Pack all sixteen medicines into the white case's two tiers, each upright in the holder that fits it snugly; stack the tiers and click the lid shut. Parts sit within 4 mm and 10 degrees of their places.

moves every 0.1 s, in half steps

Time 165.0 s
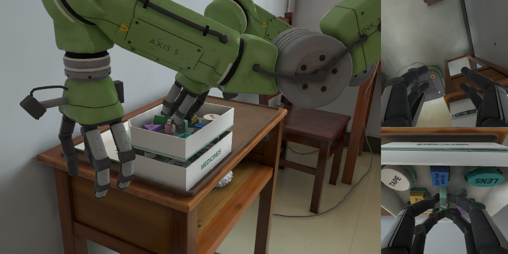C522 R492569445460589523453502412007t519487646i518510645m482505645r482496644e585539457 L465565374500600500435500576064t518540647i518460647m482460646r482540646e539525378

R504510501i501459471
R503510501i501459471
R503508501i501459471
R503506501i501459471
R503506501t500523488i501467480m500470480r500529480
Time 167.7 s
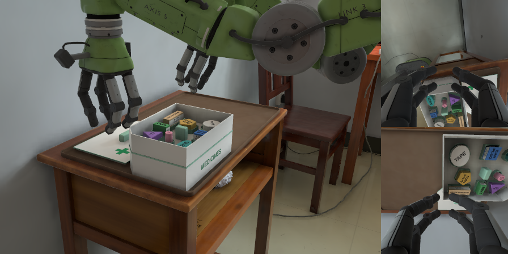C522 R501556476471595516454501411017t519484646i518517647m482516646r482484646e584539465 L463558412500600499426501567026t518521646i518479645m482479645r482521645e534516387

R535484619491500482500 L497508627503486501500t500497499i500505499m500504499r500495499
R536488621491500482500 L497514627502486499500t500493498i500511497m500510497r500489497
R536492621491500482500 L497520627503488501500t500501500i500500501m500499500r500500501
R535496619491500482500 L496526623503488501500t500497500i500505499m500504499r500496499
R535496619494500483500 L495532621503488501500t500503502i500495502m500496503r500505502
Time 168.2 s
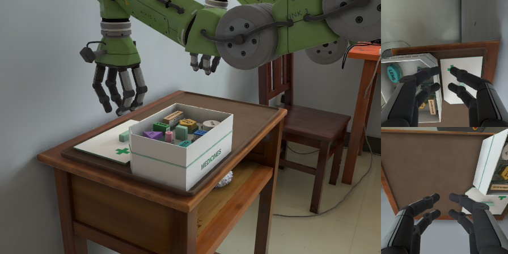C522 R511554508488599506455500411017t519484646i518517647m482516646r482484646e580531476 L462563446501600499418501557015t518517645i518485645m482484644r482515645e524518402

R535496613494500483500 L496542617503488501500t500498500i500503499m500503500r500497499
R533498607492500484500 L497552610503488501500t500502501i500496502m500497502r500504502
R527500592495500487500 L497560591503490501500
R522500573497500491500 L497564567503494501500
R514498539 L499560539503496503500i500498500
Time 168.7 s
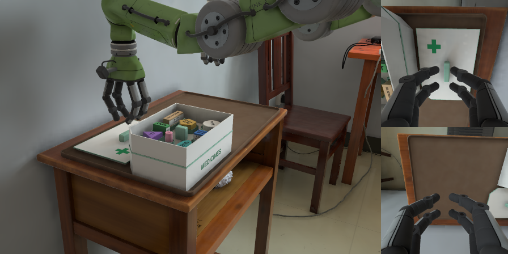C522 R518555533500600499455499411017t519484646i518517647m482516646r482484646e576520489 L461579471501600498414502550021t518519646i518482647m482482647r482518647e517517418

Re504456501 L500550517
R502496495502500499500 L501528504
L499508496
hold
hold
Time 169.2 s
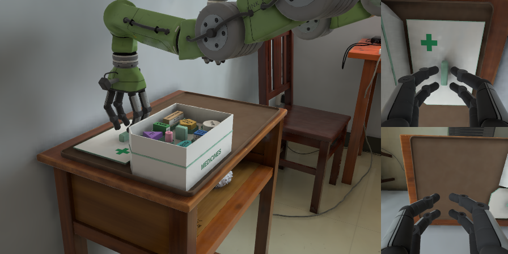C522 R518554533500600500455500411017t519484646i518517647m482516646r482484646e576519489 L461584473500600500413500550022t518519646i518481646m482481647r482519647e517518419

hold
hold
R501498497
L501498496
hold
R499498498
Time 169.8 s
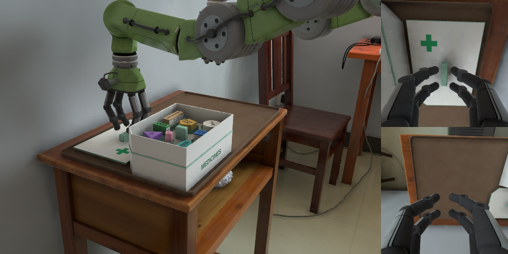C522 R518554533500600500455500411017t519484646i518517647m482516646r482484646e575519489 L461584472500600500413500550022t518519646i518481646m482481647r482519647e517519419

hold
R501498497
L501504497
L502516499
L504522499
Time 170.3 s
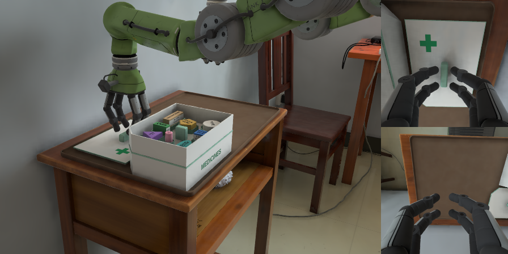C522 R518554533500600500455500411017t519484646i518517647m482516646r482484646e575519489 L461586472500600500413500550022t518519646i518481646m482481647r482519647e517519419

L504520499
L501516497
L499508498
L501504497t500495500i500505500m500505500r500494500
hold
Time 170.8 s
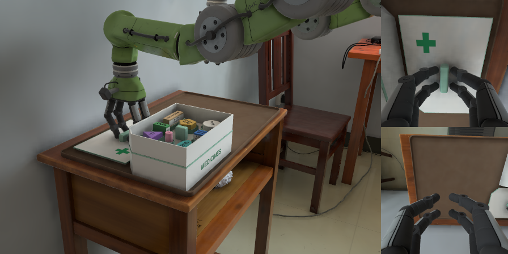C522 R518554533500600500455500411017t519484646i518517647m482516646r482484646e575519489 L461590472500600500413500550020t518518646i518482647m482482647r482518647e517519419

Lt500495500i500505500m500506500r500494500
Lt500495500i500505500m500501500r500494500
Lt500494498i500509497m500510496r500490496
Lt500483492i500526487m500527486r500473486
Lt500473484i500540474m500541473r500461473
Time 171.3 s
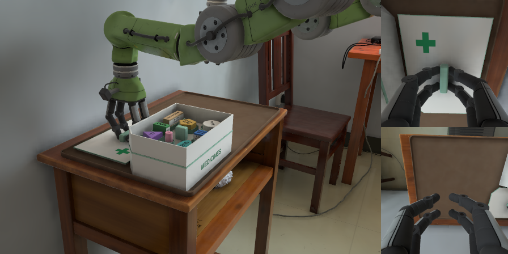C522 R518554533500600500455500411017t519484646i518517647m482516646r482484646e575519489 L461590472500600500413500550010t518512646i518486646m482486646r482512647e517519419

Lt500471482i500542471m500543470r500459470
L502488499
L502470499
L501448497r500460472
L501430497
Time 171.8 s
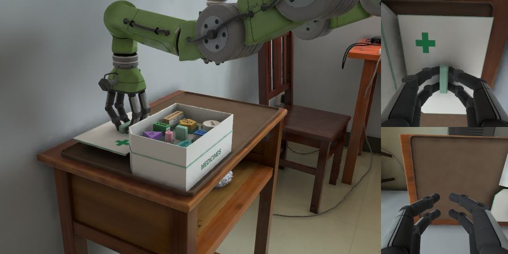C522 R518554533500600500455500411017t519484646i518517647m482516646r482484646e575519489 L461583472499600500413499550009t518511646i518486646m482486646r482511646e517519419

L501414497
L501402497
L502396499499494498500
L504402499499482498500
L503420497499470498500
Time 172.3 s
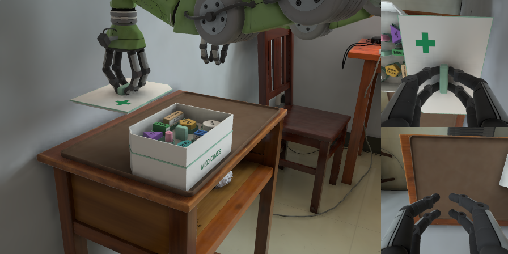C522 R518554533500600500455500411017t519484646i518517647m482516646r482484646e575519489 L461560472500600500410499545009t518511646i518486646m482486646r482511646e516512419

L505444496500458500500
L509466495500452500500
L511478494499450498500
L510484492499450498500
L510486492500450500500
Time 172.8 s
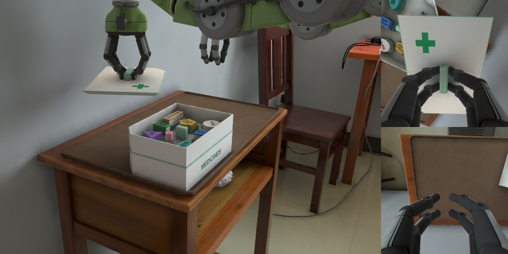C522 R518554533500600500455500411017t519484646i518517647m482516646r482484646e575519489 L463550471500600500400500497009t518511646i518486646m482486646r482511646e516510419

L510488492500450500500
L512490491500450500500
L514492491500452500500
L515494488500452500500
L515496488499450498500
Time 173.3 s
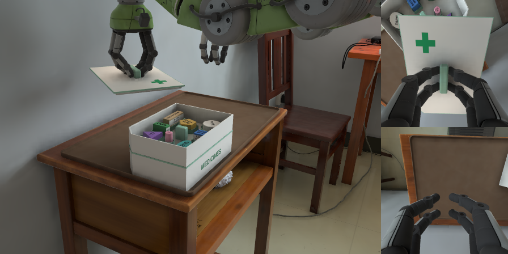C522 R518554533500600500455500411017t519484646i518517647m482516646r482484646e575519489 L466549469500600500412500452009t518511646i518486646m482486646r482511646e519512418

L515496488499450498500
L516496486500450500500
L516498486500452500500
L518500485500452500500
L520498484500450500500
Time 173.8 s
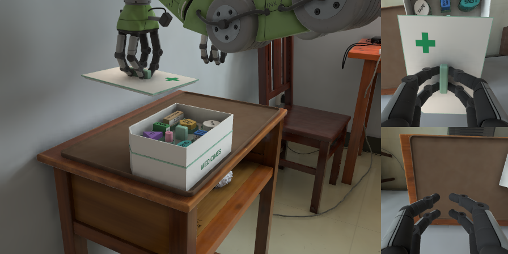C522 R518554533500600500455500411017t519484646i518517647m482516646r482484646e575519489 L471549466499600500444500417009t518511646i518486646m482486646r482511646e522514415

L522500484500450500500
L519502482500452500500
L521502482499450498500
L521502482499450498500
L523504481500450500500
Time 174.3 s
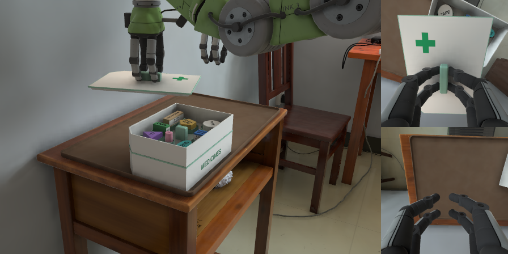C522 R518554533500600500455500411017t519484646i518517647m482516646r482484646e575519489 L476550462500600500483500401009t518511646i518486646m482486646r482511646e526515411

L524504478500450500500
L524506478500452500500
L526508478500452500500
L526508478500450500500
L528508477500450500500
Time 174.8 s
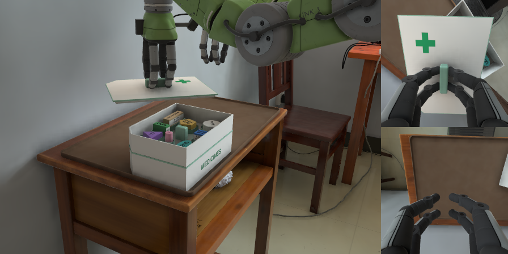C522 R518554533500600500455500411017t519484646i518517647m482516646r482484646e575519489 L483552456499600500535500406009t518511646i518486646m482486646r482511646e533517405

L527510475499450498500i500542470m500542471
L529512475499450498500
L529514475500450500500
L531518474500450500500
L529522475500454500500
